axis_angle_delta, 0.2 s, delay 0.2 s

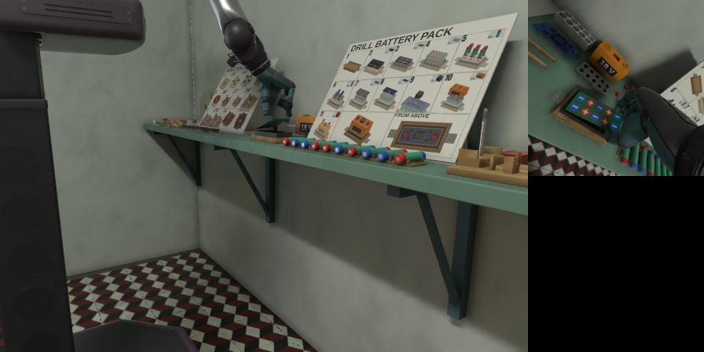R 512 -12 867, 0 -13 -99, 100 0 0, 26, tips 15 19 124, 15 75 125, 6 46 63, -10 43 56, -22 42 51. Base. Camera -60 -867 907, 51 84 -19, 85 -52 0

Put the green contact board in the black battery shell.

position: 0.0 -0.1 -1.1; rotation: 0.92 -0.20 -0.34 1.8; gripper: 1.1; thumb: 0.1 1.5 -0.3; index: 0.2 -1.5 -0.3; middle: 0.0 0.0 0.0; ring: 0.0 0.0 0.0; little: 0.0 0.0 0.0
